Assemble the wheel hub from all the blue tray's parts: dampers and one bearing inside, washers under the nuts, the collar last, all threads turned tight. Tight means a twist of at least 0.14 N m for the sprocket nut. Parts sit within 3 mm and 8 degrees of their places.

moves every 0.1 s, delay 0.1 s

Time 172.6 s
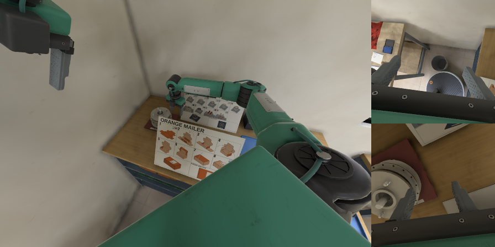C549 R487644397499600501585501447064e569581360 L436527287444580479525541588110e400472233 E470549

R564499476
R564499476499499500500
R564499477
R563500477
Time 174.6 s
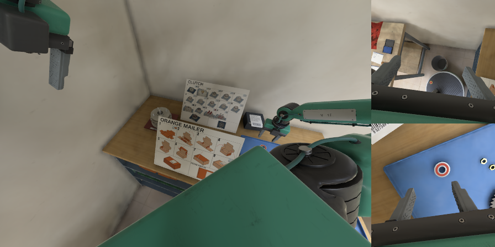C549 R619656353500600500587500451064e646538288 L435527287444580479525540588110e399472234 E470549

R509536496
R503521497500500499500
R500508498
hold
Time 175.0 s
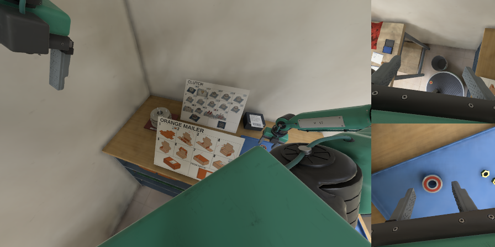C549 R622670352500600500588500452064e645543294 L435527287444580479525541588110e399472233 E470549

hold
hold
R499503500500500500486
R499507500
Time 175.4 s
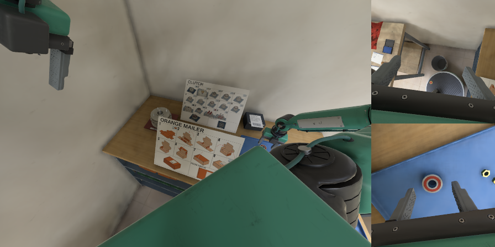C549 R622670352500600500588500452064e645544295 L435527287444580479525540588110e399472234 E470549

R499510500
R499511499
R499509499
R500506499
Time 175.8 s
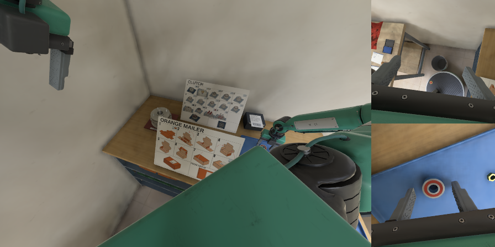C549 R622675352500600500588500452064e644546298 L435527287444580479525541588110e399472234 E470549

hold
hold
hold
R499499499
hold
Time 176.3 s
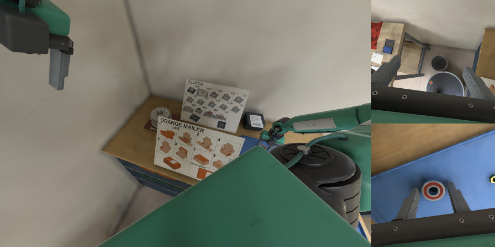C549 R622676352500600500588500452050e644547299 L435527287444580479525540588110e399472234 E470549

hold
R500499498
hold
R500499498500500500482
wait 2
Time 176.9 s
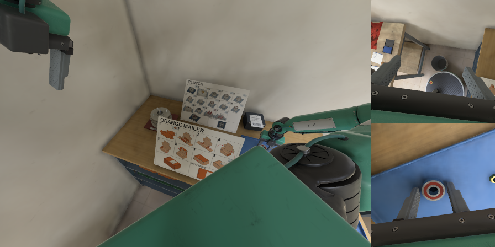C549 R622676352500600500588500452039e644547299 L435527287444580479525540588110e399472234 E470549

hold
R499495499
R499488499500500500490
R499475499
R497459500e506486475
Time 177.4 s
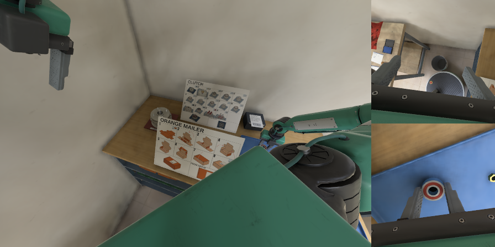C549 R622674352500600500588500452038e644546298 L435527287444580479525541588110e399472233 E470549

R490447502e506486472
R480441505
R467446509
R454459514
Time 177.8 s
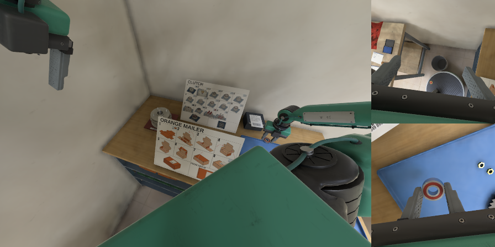C549 R618654354500600500588500452038e646539287 L435527287444580479525540588110e399472234 E470549

R444473519
R438486521
R436494521
R436497520
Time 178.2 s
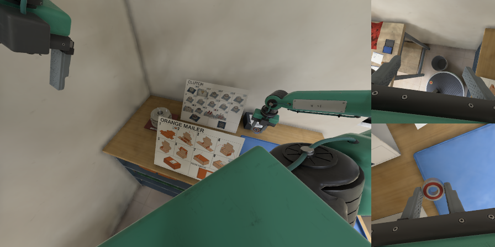C549 R596641361500600500588500452038e645543295 L435527288444580479525541588110e399472234 E470549

R436498519
R436499520
R435499521
R436499520
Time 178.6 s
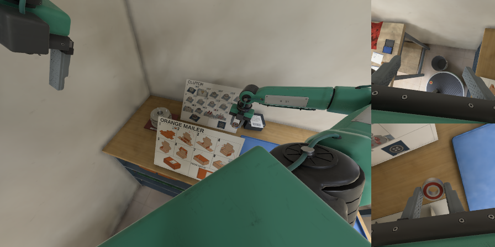C549 R568640370500600500588500452038e637556314 L435527287444580479525540588110e399472233 E470549

R435499520e462530547
R436499520e456525546
R436498521
R437499520
